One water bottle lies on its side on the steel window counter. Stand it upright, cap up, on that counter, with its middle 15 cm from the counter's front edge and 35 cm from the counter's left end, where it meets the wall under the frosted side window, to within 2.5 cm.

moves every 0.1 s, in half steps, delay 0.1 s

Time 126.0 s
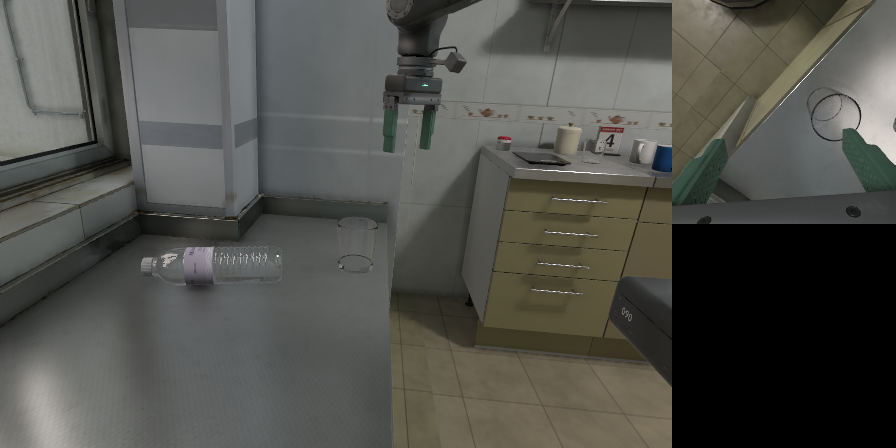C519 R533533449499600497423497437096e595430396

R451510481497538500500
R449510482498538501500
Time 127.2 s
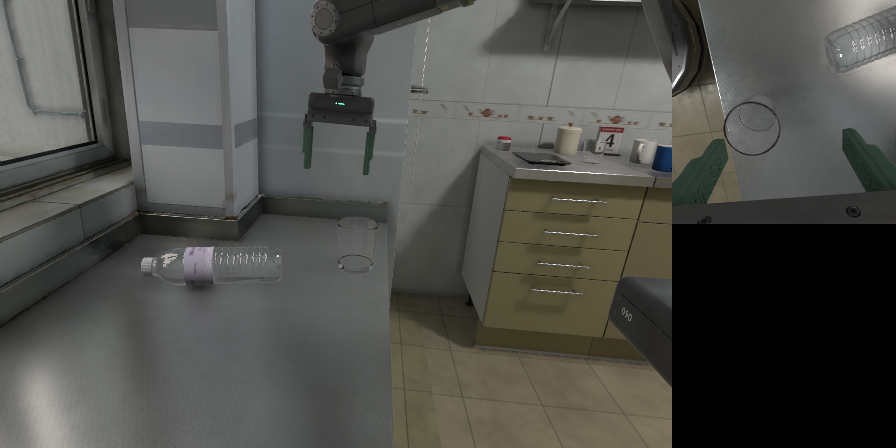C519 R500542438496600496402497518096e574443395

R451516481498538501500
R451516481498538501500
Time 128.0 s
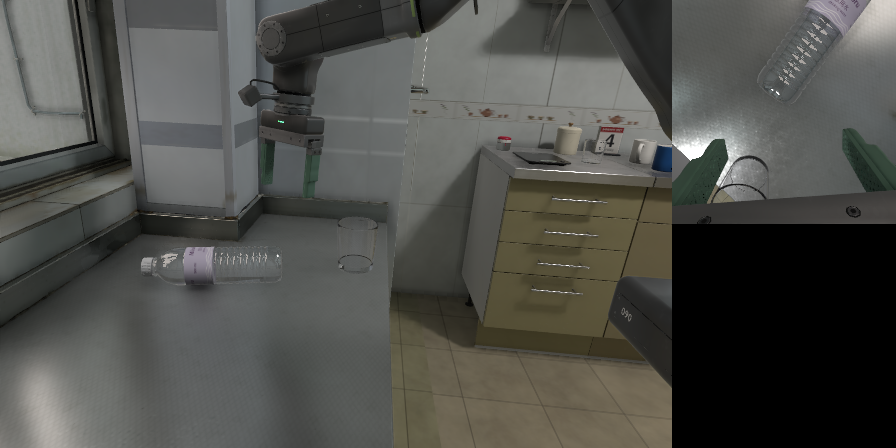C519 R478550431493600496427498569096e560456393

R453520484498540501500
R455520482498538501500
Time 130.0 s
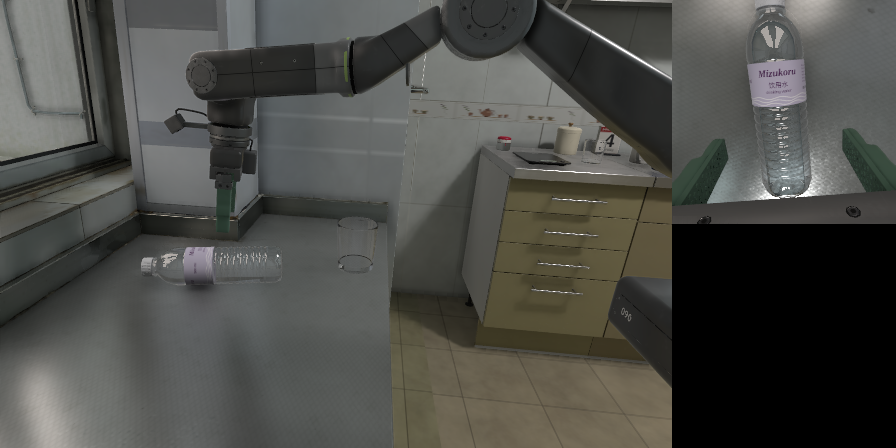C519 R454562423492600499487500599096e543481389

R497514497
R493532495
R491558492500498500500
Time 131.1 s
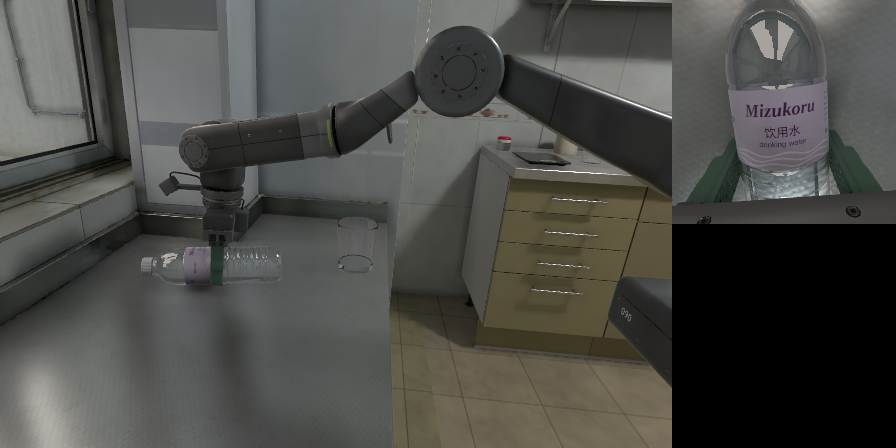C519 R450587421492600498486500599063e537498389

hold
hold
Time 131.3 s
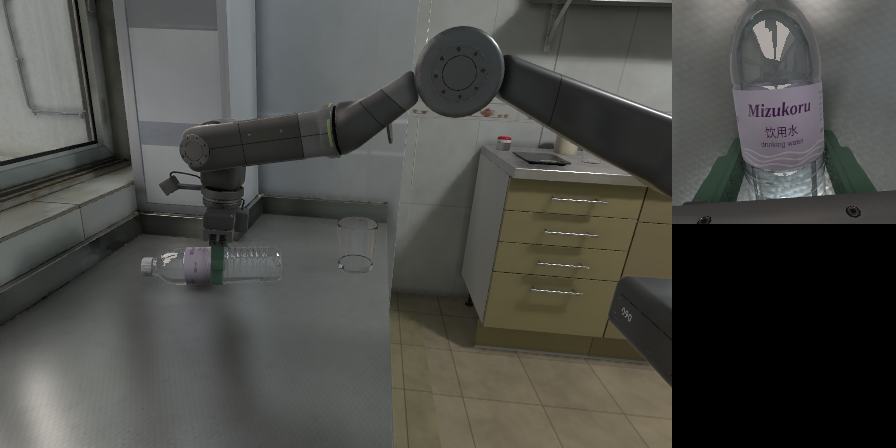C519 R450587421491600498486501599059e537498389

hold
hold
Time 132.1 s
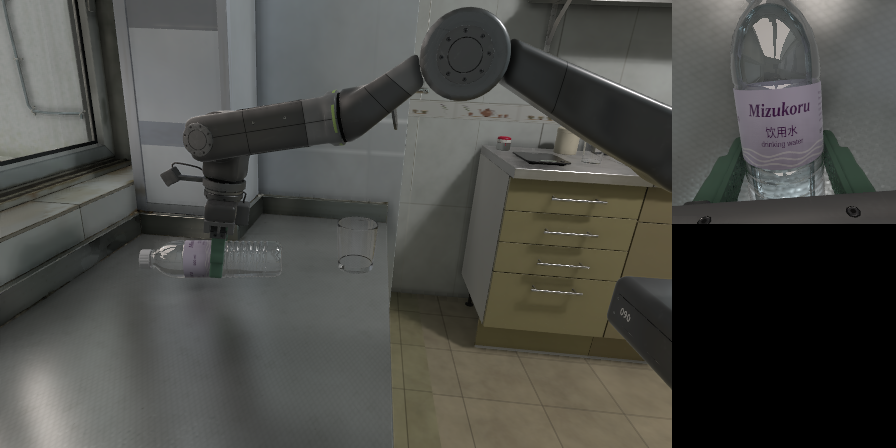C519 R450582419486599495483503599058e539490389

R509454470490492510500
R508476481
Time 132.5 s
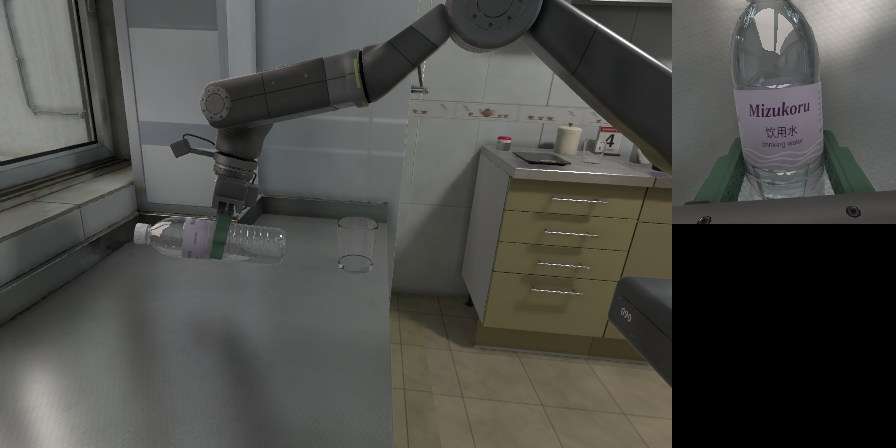C519 R452572414478597487477507597058e544478388

R502494499
R503492497
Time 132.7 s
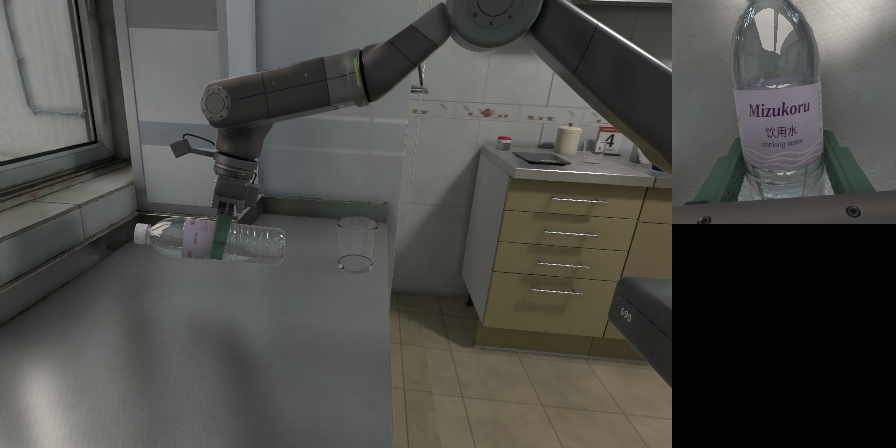C519 R452573414478597487477508597058e544478388

R507488484498498504500
R510482468493496508500
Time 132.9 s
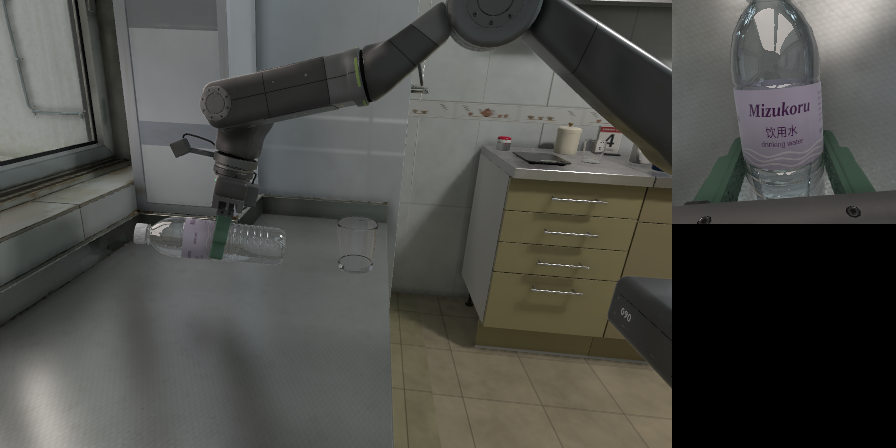C519 R452572414478597487477507597058e544478388

R515476452489492514500
R519474444485486523500
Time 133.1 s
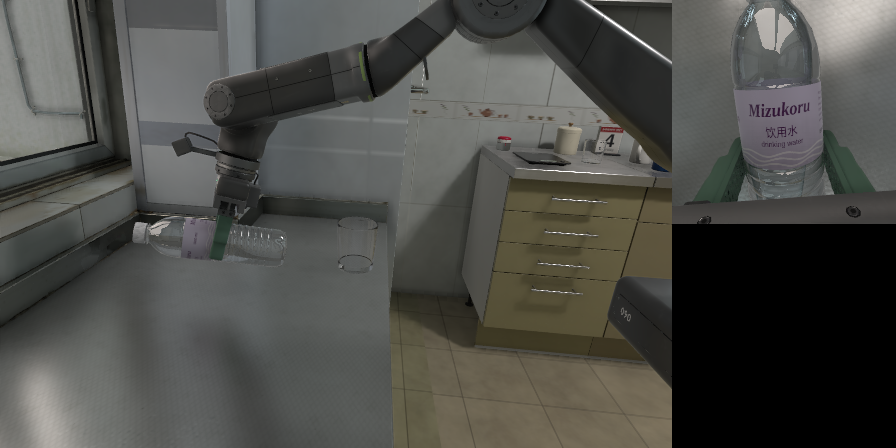C519 R453571410475596485476509597058e546475387

R519472438480484526500
R520472435479484528500
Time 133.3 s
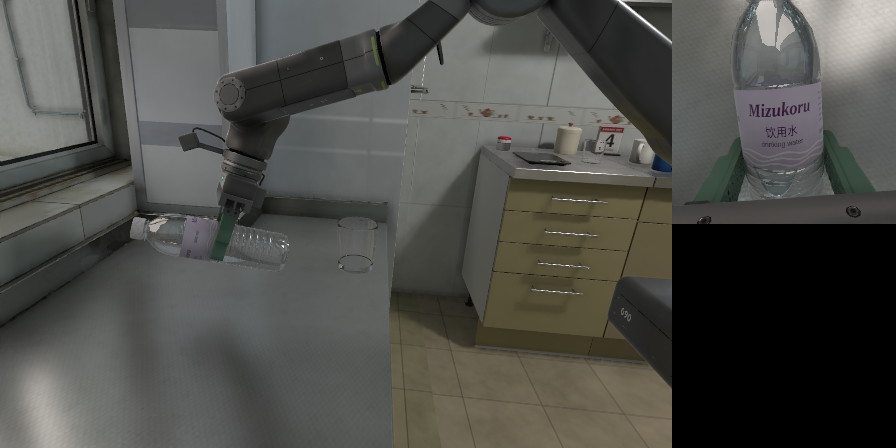C519 R454569404468592479470512595058e549469386

R520474432479484528500
R520476432480484526500
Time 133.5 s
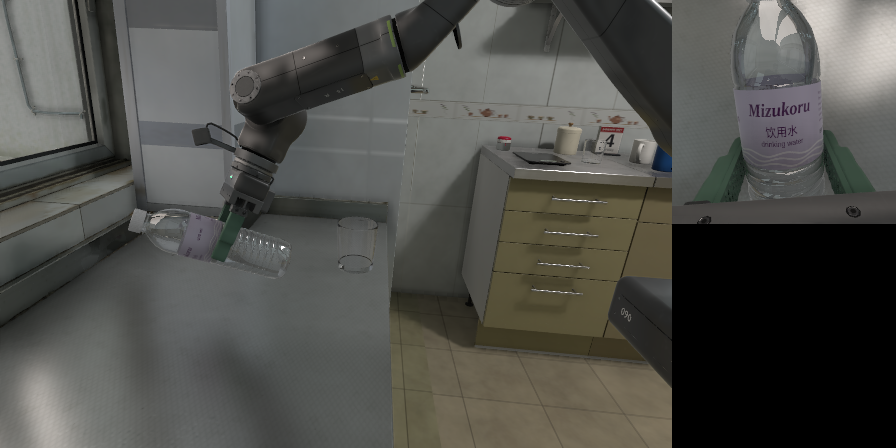C519 R456567397461587470463516592058e552464386

R521476434480484526500
R523476433479482528500
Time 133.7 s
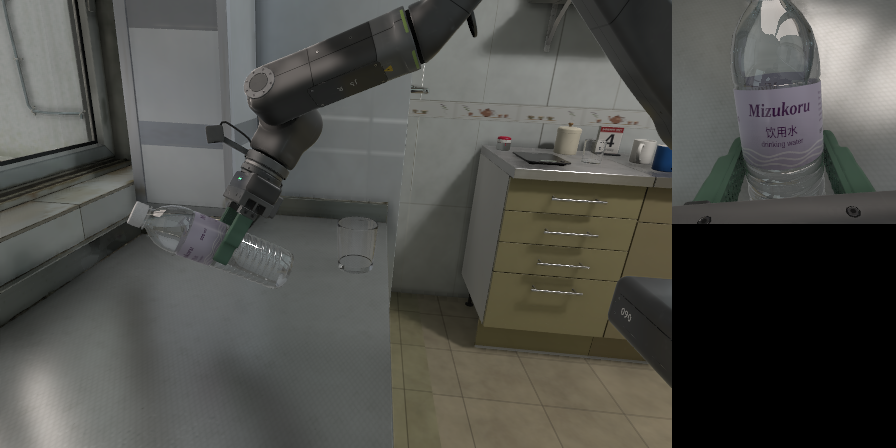C519 R458565390454580461456518588058e555460386

R523476433479482528500
R523478433479482528500
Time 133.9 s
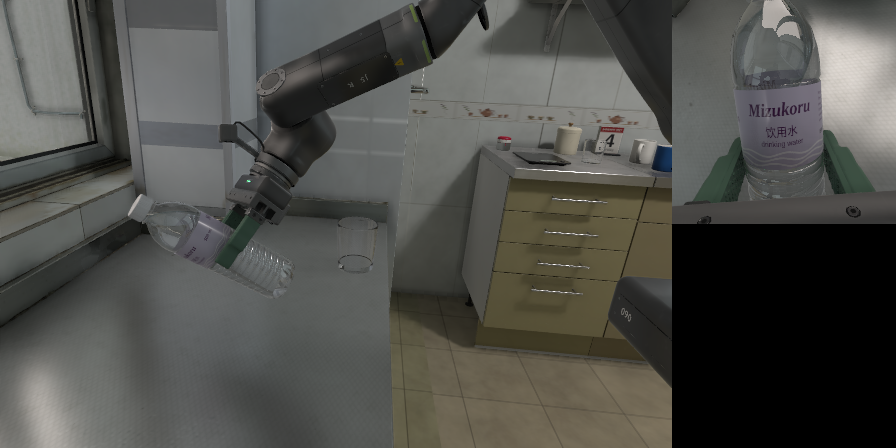C519 R460563383449572452449519584058e557458386

R523478430479484528500
R524478431477484529500
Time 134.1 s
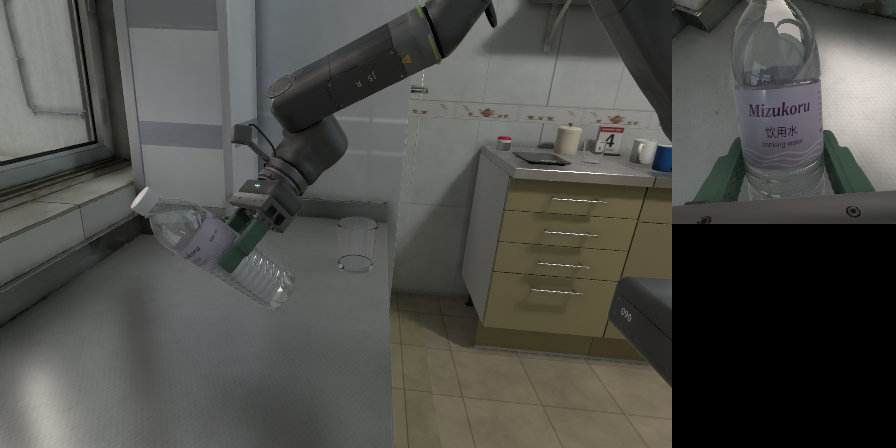C519 R462561376445563444442520579058e558457387

R524480431477482529500
R524482434479482528500
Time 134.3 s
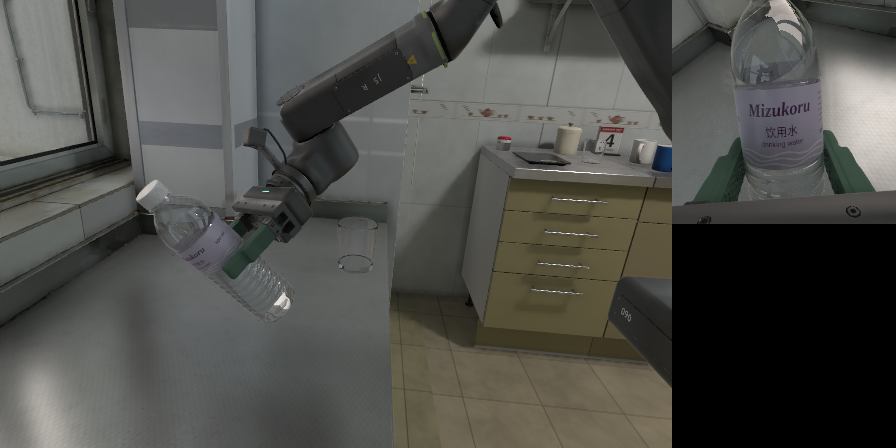C519 R464559368443552437436519574058e558457387

R526482433479484528500
R526482433480484529500
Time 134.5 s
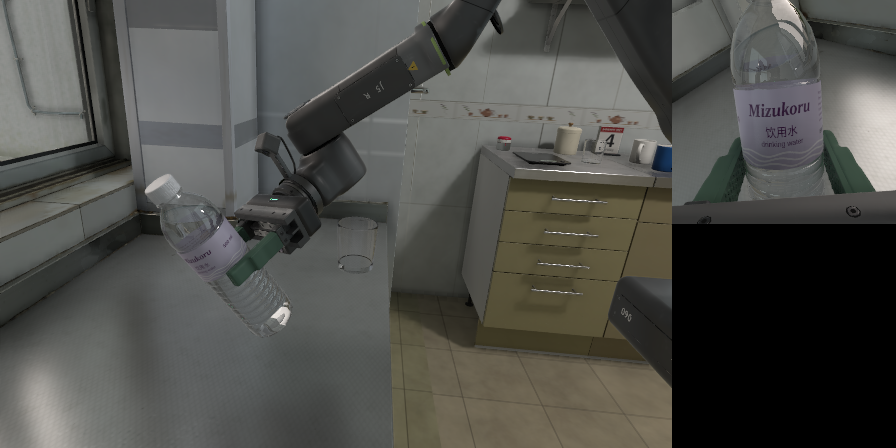C519 R466557361442541430429518568058e557458388

R527484432478482530500
R528486433477482529500
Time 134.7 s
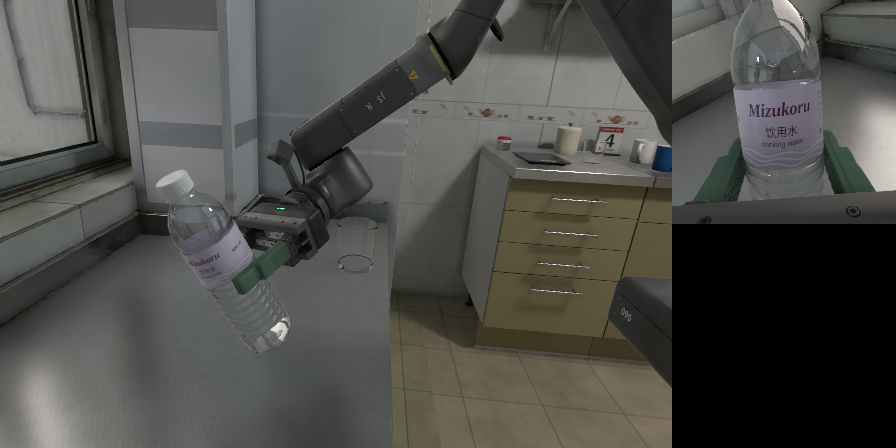C519 R469556354442530424424515563058e555460387

R528492433477482529500
R528494433479482528500
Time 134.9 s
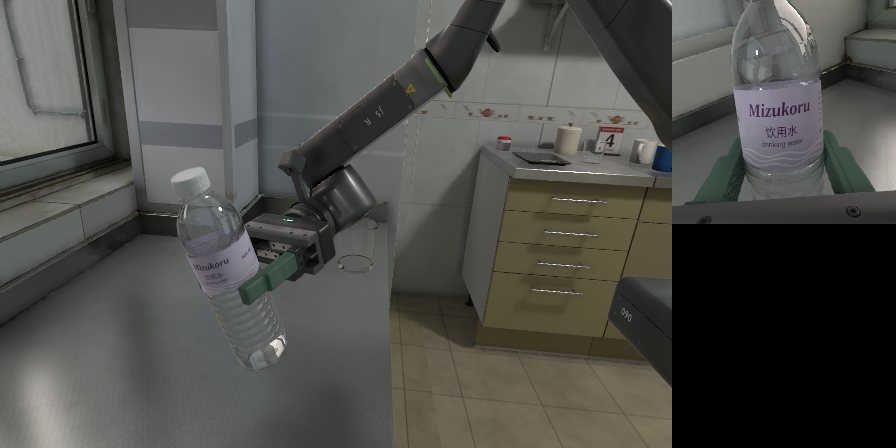C519 R472555347445518418419511557058e553463387

R528504436479482528500
R526512443480484526500
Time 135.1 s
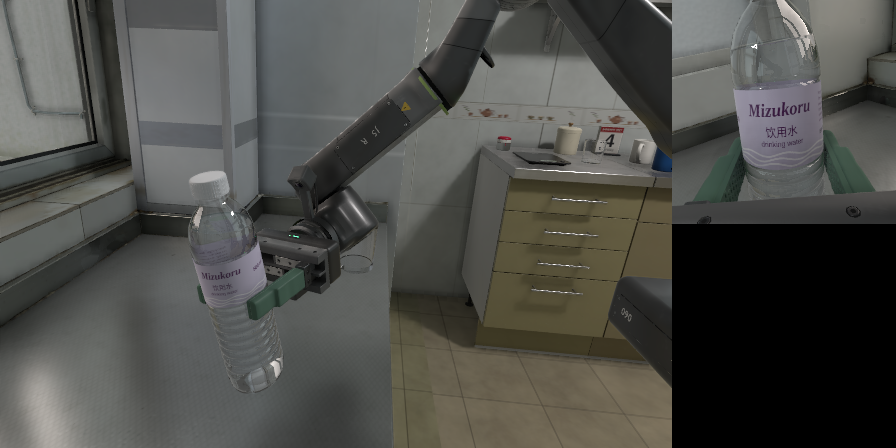C519 R474554340449506414414507551058e550468385

R517526461488490517500
R511532481495496507500
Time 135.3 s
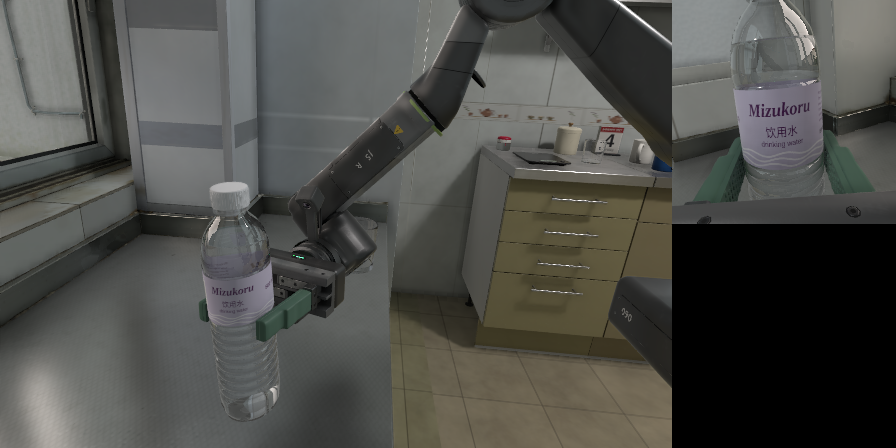C519 R477556333454494411411502546058e546474383

R506526495
R504516499
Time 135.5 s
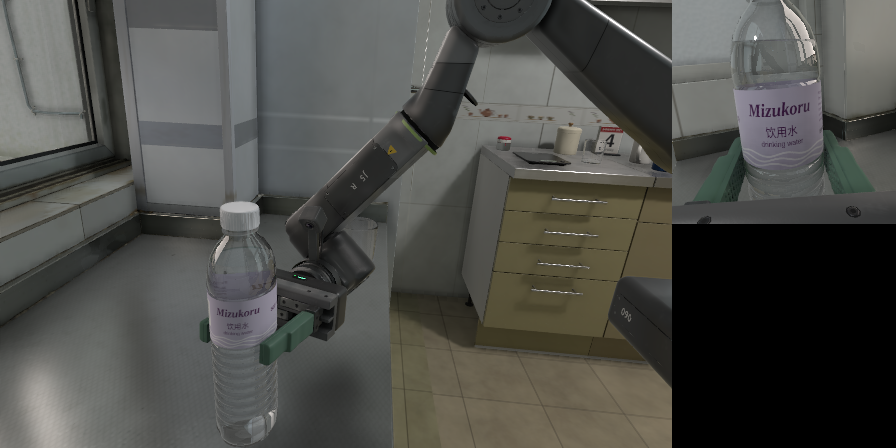C519 R478560331456491411410500544058e543478383

R502506499
hold
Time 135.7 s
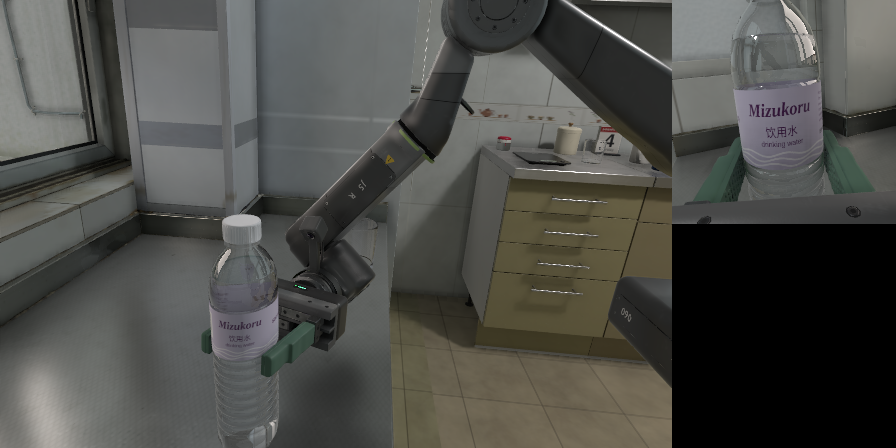C519 R478562331456491411410500544058e542480383

hold
R503496500
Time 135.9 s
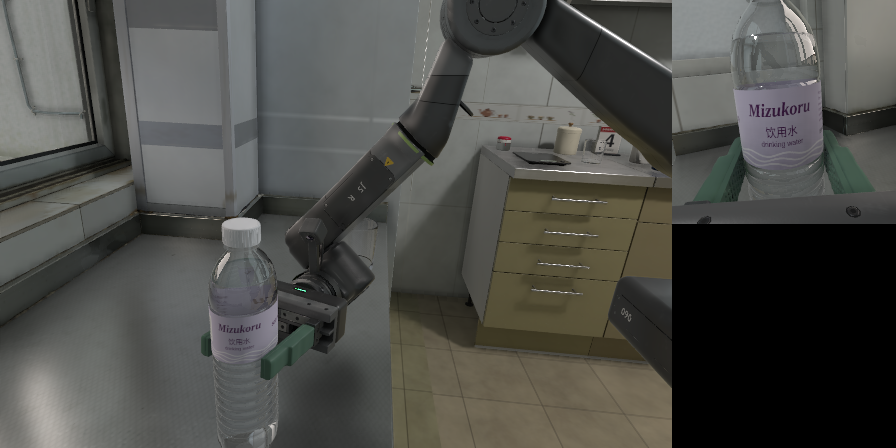C519 R478562331456491411410500544058e542480383

R503498500498500501538
hold
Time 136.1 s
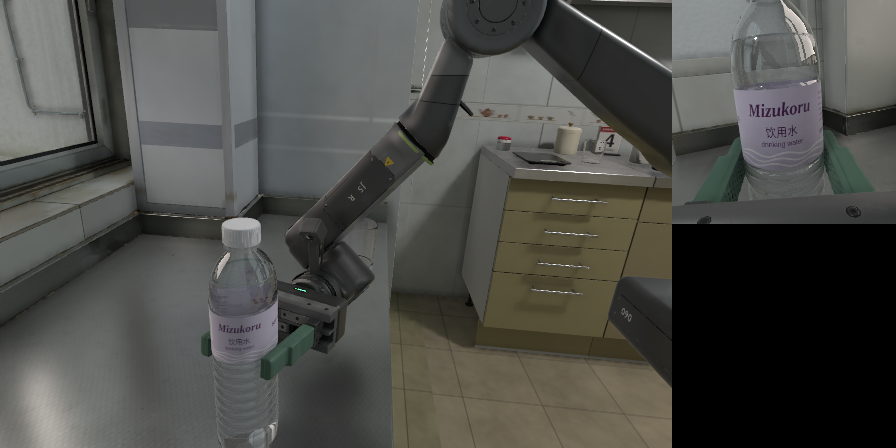C519 R478562331456491411410500544058e542480383

R503498500500500500500
hold
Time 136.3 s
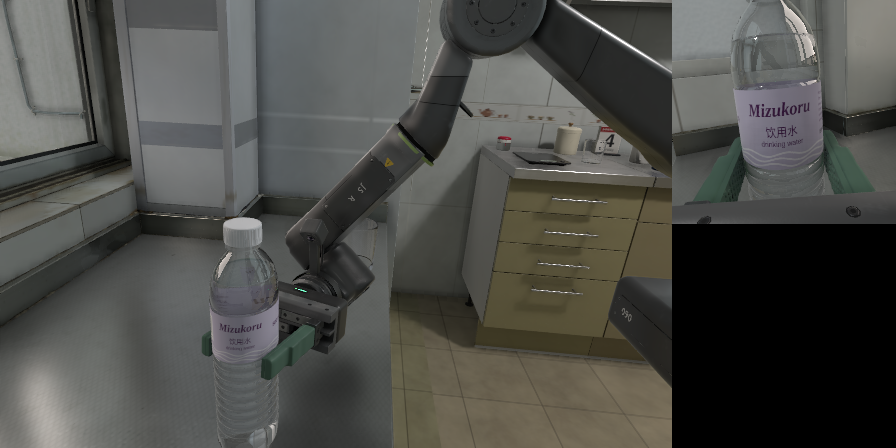C519 R478562331456491411410500544058e542481383

hold
hold
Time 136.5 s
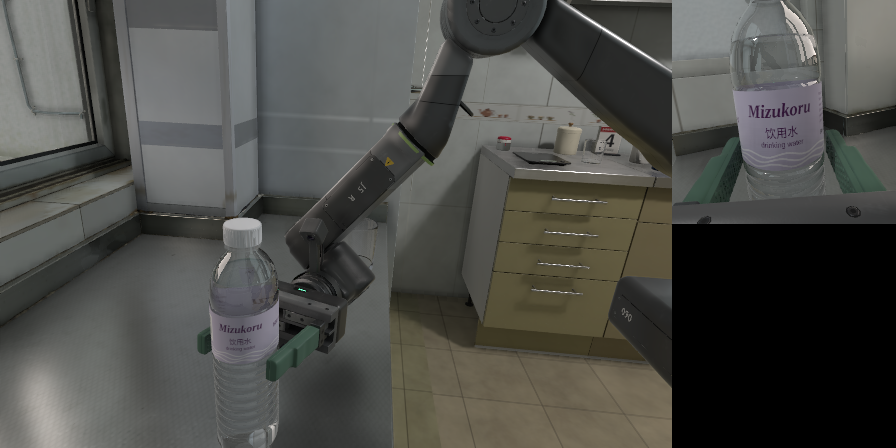C519 R478562331456491411410500544079e542481383

R503500503
R510498515
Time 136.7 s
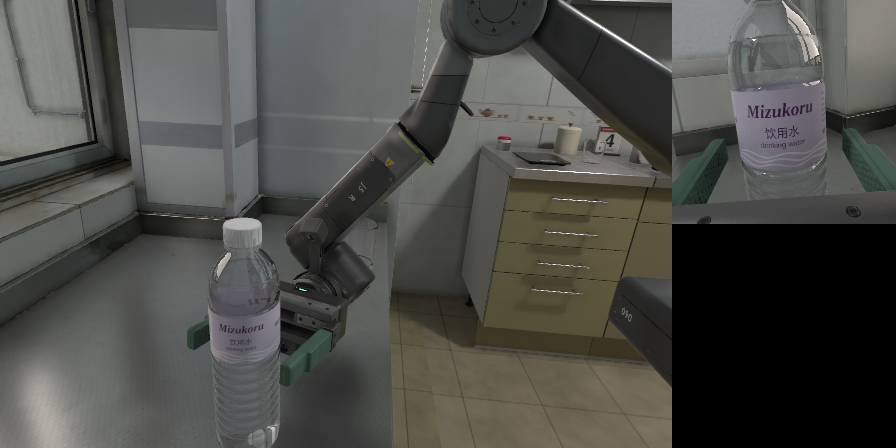C519 R478562331456491411410500544096e542481383

R518494532
R527486553
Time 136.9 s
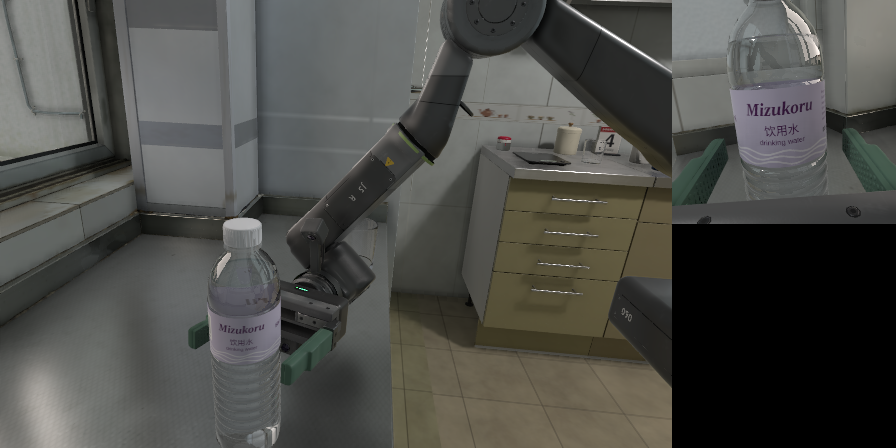C519 R479562332456491411410500544096e542480384

R533474569
R537460571
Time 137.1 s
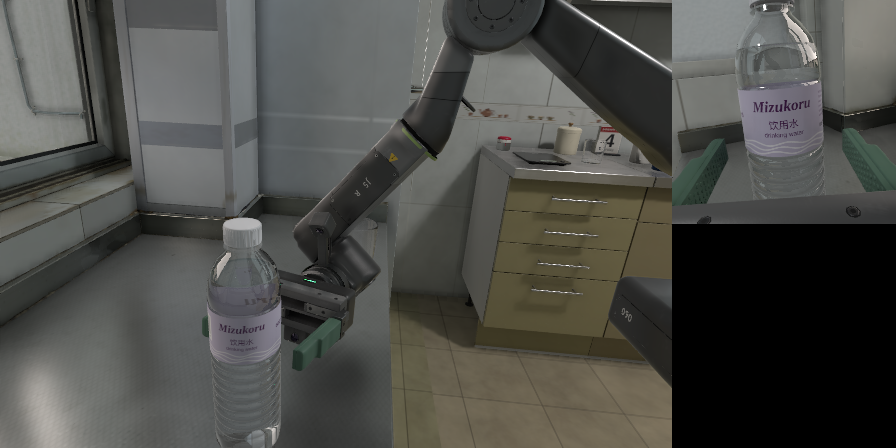C519 R481561337456491411410500544096e544479387

R533450563
R525454544
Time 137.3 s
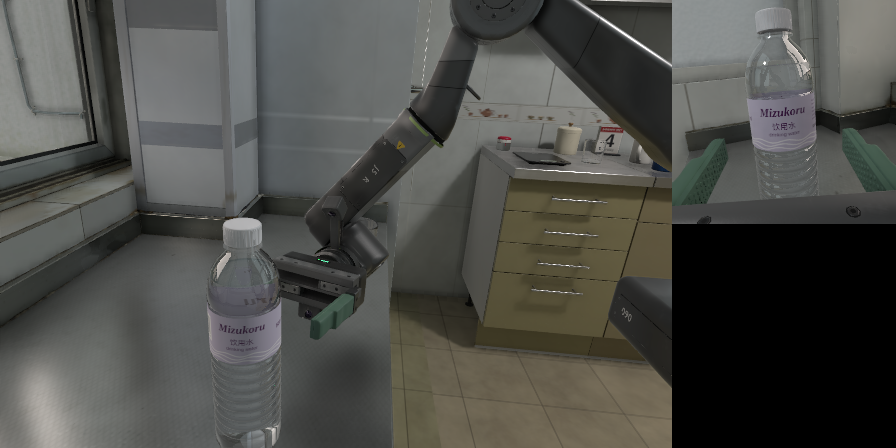C519 R485557345456491411410500544096e547475392

R515464529
R507480512
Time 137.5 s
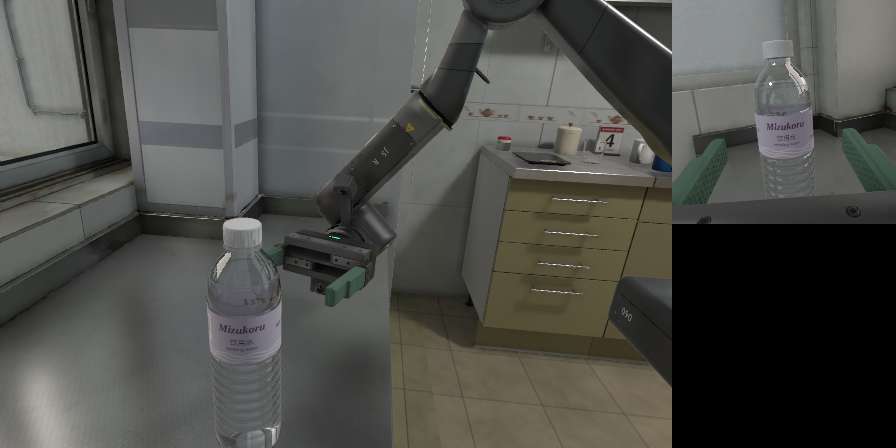C519 R488552351456491411410500544096e550470395

R504492502
hold
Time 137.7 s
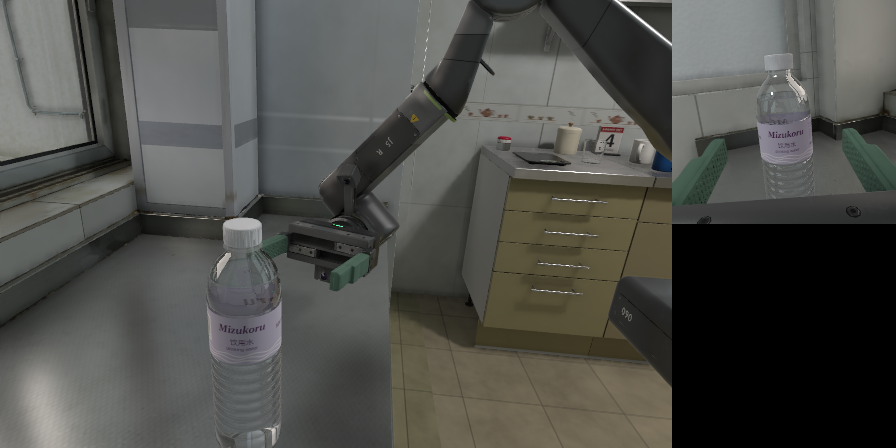C519 R488550353456491411410500544096e552468396

hold
hold
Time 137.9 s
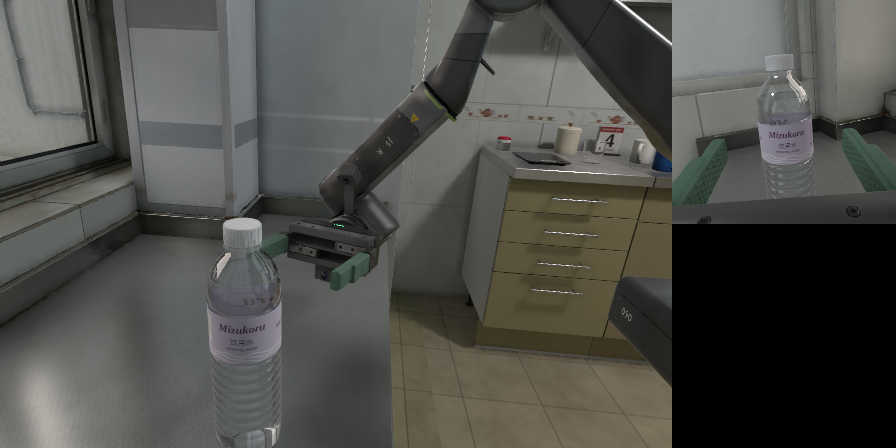C519 R488550352456491411410500544096e552468396

hold
hold
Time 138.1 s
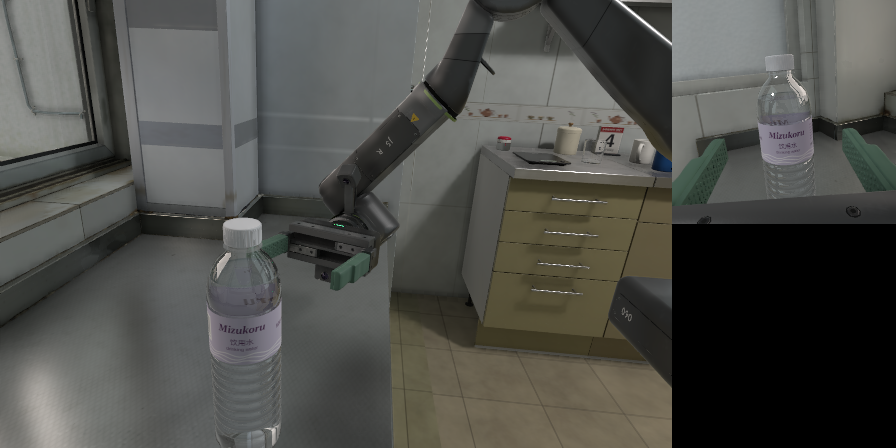C519 R488550352456491411410500544096e552468396

hold
hold
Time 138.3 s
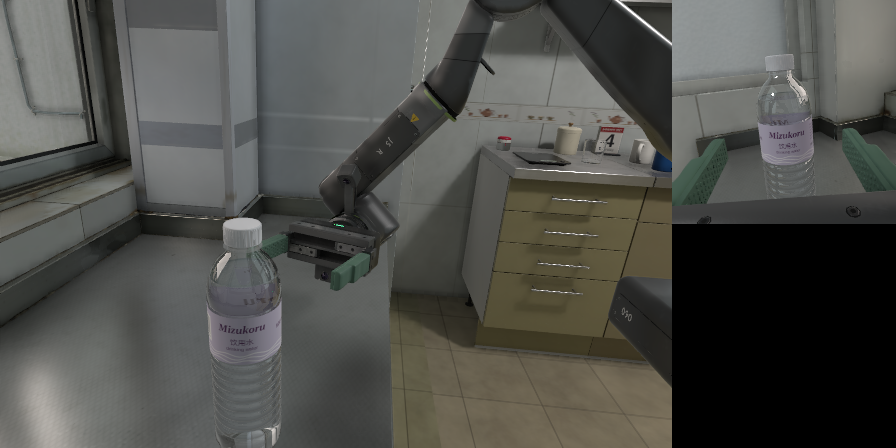C519 R488550352456491411410500544096e552468396

hold
hold
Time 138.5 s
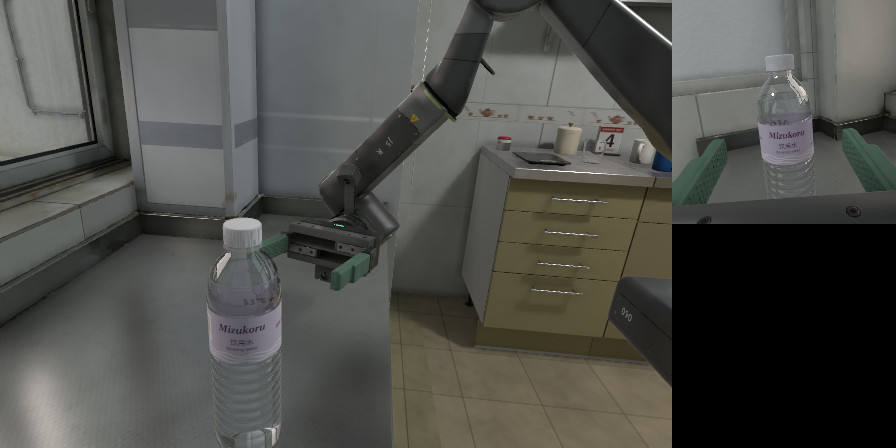C519 R488550352456491411410500544096e552468396

done
